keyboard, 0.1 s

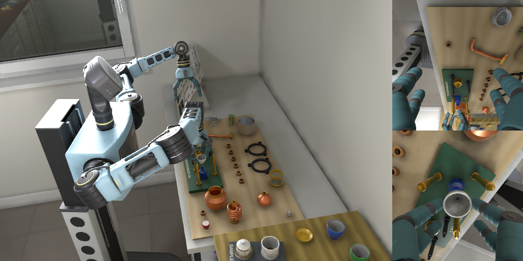R -66 976 1221, -1 100 0, -78 -1 -63, 34, tips 19 -25 131, 19 25 132, -19 33 131, -19 -33 131. L -111 889 1575, 5 94 -34, 99 0 14, 99, tips 19 58 131, 19 -58 132, -19 -58 131, -19 58 131. Base. Camera 1110, -4 57 82, 100 8 0

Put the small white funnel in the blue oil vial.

R> x15 L> x1
